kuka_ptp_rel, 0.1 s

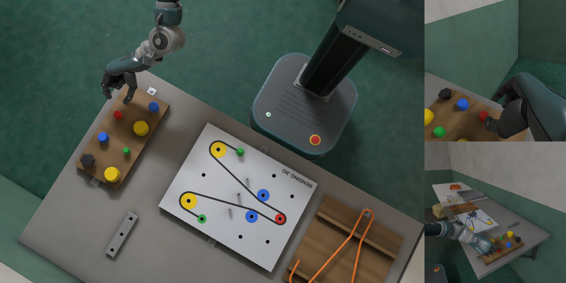R joints 61 95 -96 117 5 -50 164, 468 -481 90, 69 14 -71, 21 -98 1, 18, tips 15 24 124, 15 71 125, 6 43 74, -10 40 66, -22 39 60. Torso joints 691. Base. Camera 622 -97 1184, -16 -9 -98, -50 87 0

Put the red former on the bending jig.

PTP_REL {A1 -0.42, A2 -1.87, A3 -0.41, A4 -1.49, A5 -0.84, A6 -0.30, A7 1.11}
GRIP(17.9)
